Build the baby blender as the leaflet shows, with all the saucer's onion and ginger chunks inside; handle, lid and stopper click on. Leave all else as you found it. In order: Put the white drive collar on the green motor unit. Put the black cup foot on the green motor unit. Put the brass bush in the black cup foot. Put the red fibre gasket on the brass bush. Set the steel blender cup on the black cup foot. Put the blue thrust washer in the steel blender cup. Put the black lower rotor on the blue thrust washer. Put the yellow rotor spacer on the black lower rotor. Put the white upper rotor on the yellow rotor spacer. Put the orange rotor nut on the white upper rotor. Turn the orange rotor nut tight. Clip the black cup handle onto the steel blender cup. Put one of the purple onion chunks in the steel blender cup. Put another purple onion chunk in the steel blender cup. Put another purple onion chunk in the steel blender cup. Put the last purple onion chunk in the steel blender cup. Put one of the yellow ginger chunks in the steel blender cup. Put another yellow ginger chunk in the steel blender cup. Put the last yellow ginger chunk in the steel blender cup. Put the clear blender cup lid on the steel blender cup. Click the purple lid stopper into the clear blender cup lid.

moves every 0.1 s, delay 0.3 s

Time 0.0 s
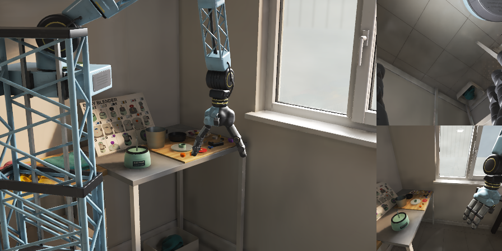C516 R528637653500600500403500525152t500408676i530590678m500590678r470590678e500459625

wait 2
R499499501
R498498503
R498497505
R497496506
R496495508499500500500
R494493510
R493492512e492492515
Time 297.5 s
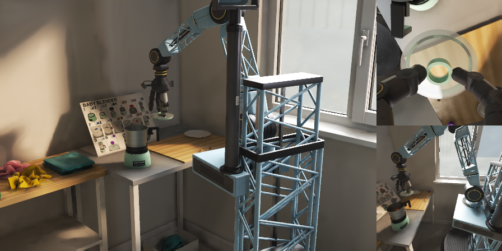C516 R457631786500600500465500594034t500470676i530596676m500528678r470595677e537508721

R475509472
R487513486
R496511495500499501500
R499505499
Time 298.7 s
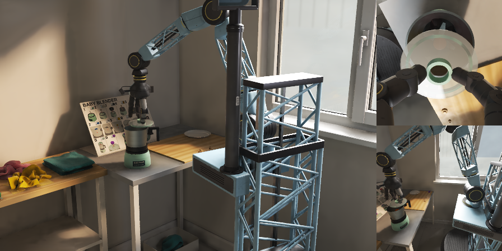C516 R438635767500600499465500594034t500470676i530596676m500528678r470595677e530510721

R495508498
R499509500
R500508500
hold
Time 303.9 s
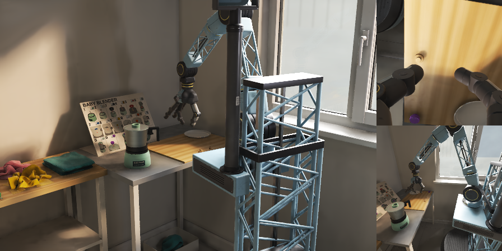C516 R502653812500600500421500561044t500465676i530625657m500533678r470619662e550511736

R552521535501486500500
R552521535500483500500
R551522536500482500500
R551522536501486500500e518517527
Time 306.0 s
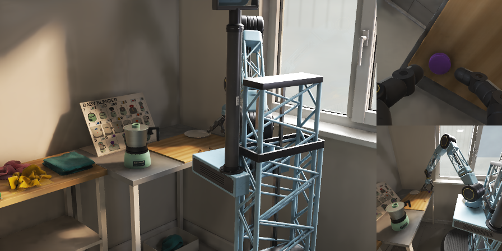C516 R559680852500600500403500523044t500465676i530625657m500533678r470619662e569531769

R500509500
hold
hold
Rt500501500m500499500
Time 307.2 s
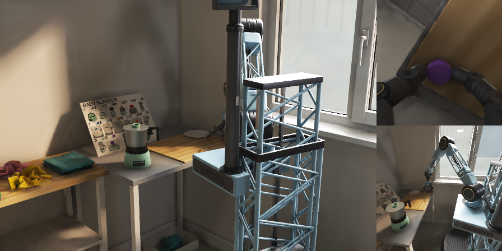C516 R559685851500600500403500523033t500470675i530623658m500527678r470621661e569533771

Ri500492506r500492506
Ri500492505r500492505
R499499500i500492505m500489497r500492505
R497496497i500492505
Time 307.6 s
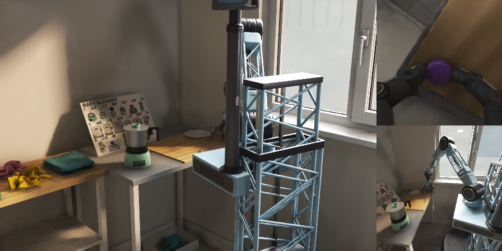C516 R559685851500600500403500523031t500471675i530613666m500526678r470612667e569533771

R492492493i500492505r500494504
R483487484i500492505r500495503
R476483477i500493504
R477476478r500499500
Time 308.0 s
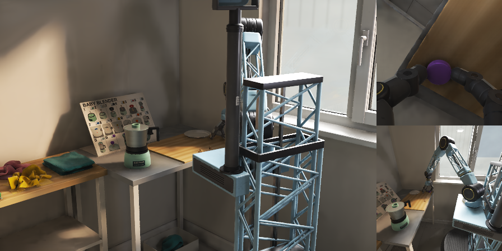C516 R556683849500600500403500523031t500471675i530603673m500526678r470603673e568532770

R483471484
R486472489r500499500
R485475490i500499500r500497501
R474476484
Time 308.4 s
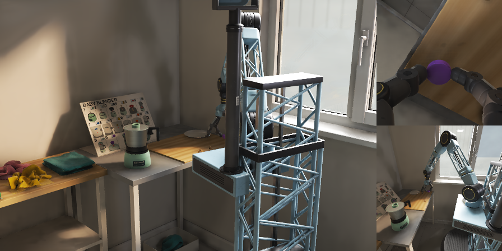C516 R548674842500600500403500523031t500471675i530597676m500526678r470601674e564524760

R461475476i500499500r500496502
R452474470i500498500r500497501
R449475469
R449477468
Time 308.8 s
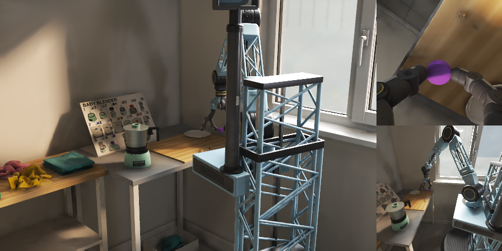C516 R535662833500600500403500523031t500471675i530596676m500526678r470597676e560518751

R448478468
R447479467
R447480468
R447480468
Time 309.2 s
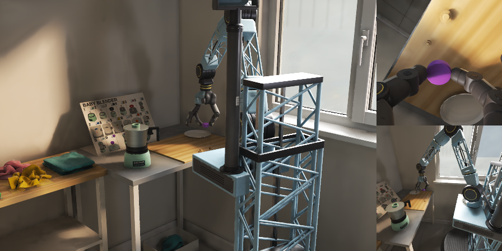C516 R515653821500600500403500523031t500471675i530594676m500526678r470595676e553512738

R447480468
R447480467
R447481467
R447482467
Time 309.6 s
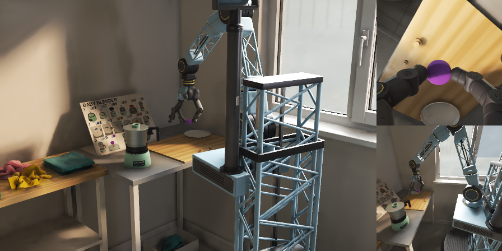C516 R490644805500600500403500523031t500471675i530594676m500526678r470595676e548509730

R447482468
R447482467
R446483467
R446486467
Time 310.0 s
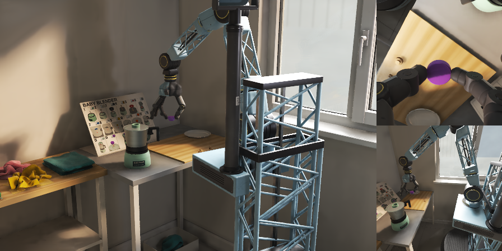C516 R470637793501600500403500523031t500471675i530594676m500526678r470595676e542508724

R447489468
R453494471
R461499476
R475505484
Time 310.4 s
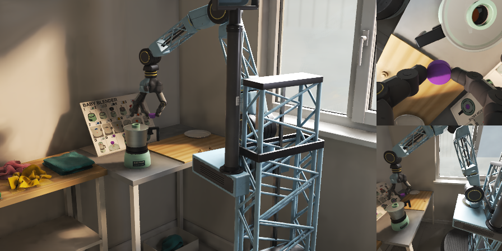C516 R445630777501600500403501523031t500471675i530594676m500526678r470595676e534510723

R488509493
R497507498
hold
hold
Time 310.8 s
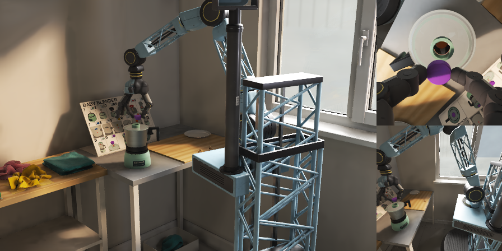C516 R435632771501600500403501523031t500471675i530594676m500526678r470595676e528512724

hold
hold
hold
R498500494499500500500
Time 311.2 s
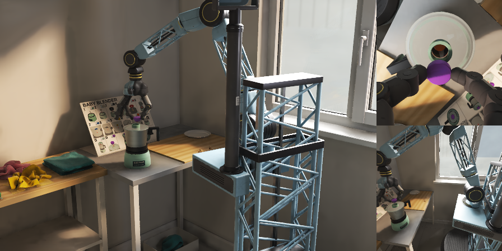C516 R435633771500600499403500523031t500471675i530594676m500526678r470595676e528512724

R497502488497500501500
R496505487497500501500
R498507491498500500500
R499509495498500500500
R500509498
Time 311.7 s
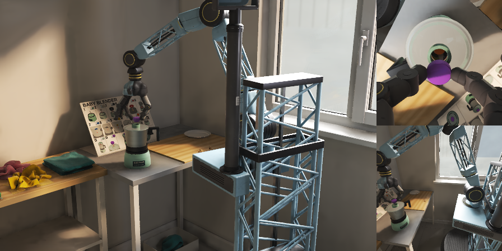C516 R434633767499600497403500523031t500471675i530594676m500526678r470595676e528512724

hold
R500501500
hold
hold
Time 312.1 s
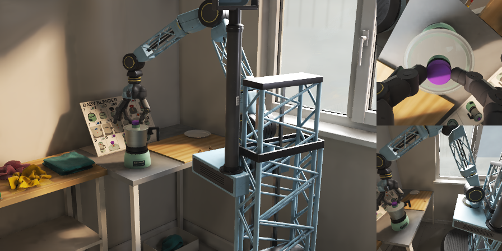C516 R434637766499600495403501523031t500471675i530594676m500526678r470595676e527513725

R500501500t500509498i500502499m500486496r500502499
R500503500t500517495i500505498m500475491r500504498
R500505500t500523492i500504499m500466485r500503499
R500507500i500501500r500501500
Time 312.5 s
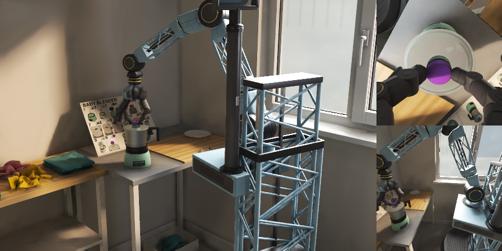C516 R434637766499600495403500523031t500471675i530595676m500526678r470596676e527513726

R500508500t500523492i500498501m500466485r500498501
R500509500i500497501r500497501
R500509501
hold
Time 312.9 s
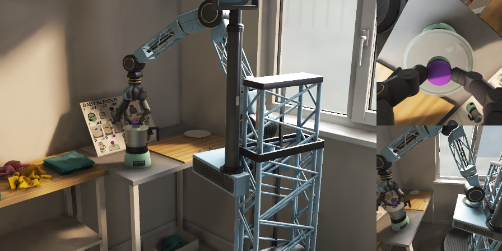C516 R434638765499600495403500523029t500472675i530597675m500525677r470598675e526513726

hold
R500506500
R500504500
R500502500
R500500501t500518494m500474490
R500499501t500506498m500491497
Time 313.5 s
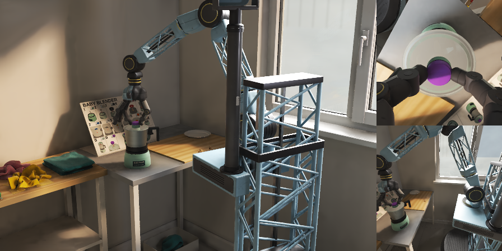C516 R434638765499600495403500523029t500472675i530595676m500525677r470595676e526513726

Rt500499500m500500501
R500500500m500501500
Rt500499500
hold
Rt500498500m500502500
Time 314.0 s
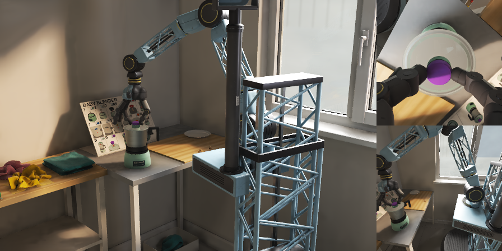C516 R434637766499600495403500523034t500470675i530595676m500527678r470595676e526513726

Rt500495500i500510495m500506500r500510495
Rt500494500i500516491m500507500r500516491
Ri500517490m500504500r500517490
Rt500498500i500515490r500516490
Ri500512492r500512492
Ri500509494r500510493
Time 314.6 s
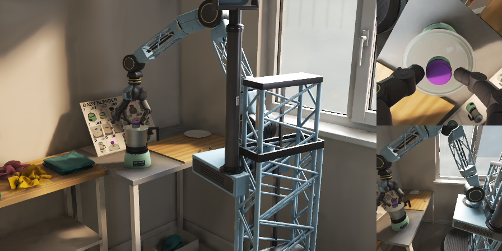C516 R434638766499600495403500523046t500464676i530611667m500533678r470611667e526513726

Ri500507495r500507494
Ri500504496
R500499500t500498500m500503500
R500493500t500494500i500502498m500506500r500504496
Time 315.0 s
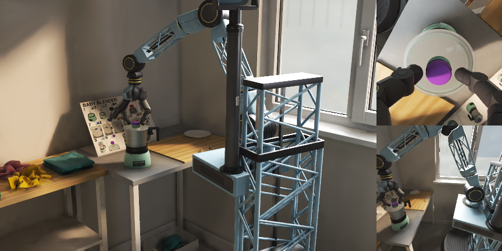C516 R434638766499600495403500523046t500464676i530623659m500533678r470623659e526513726

R501487500t500491500m500510500
R502484499t500489500m500511500r500505496
R503483498t500488500m500512500r500505496
R510482494501500500500t500487500m500512500r500503497
